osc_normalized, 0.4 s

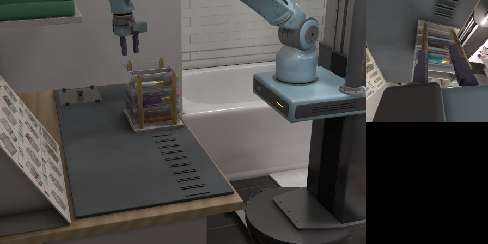R 689 32 210, -2 4 -100, -91 -41 0, 34. Base. Camera 968 1672 665, -25 -89 -39, -96 28 -1

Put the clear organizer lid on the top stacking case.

[0.158, -0.315, -0.129, 0.197, 0.038, -0.794, 0.06, 0.000, 0.000, 0.000]
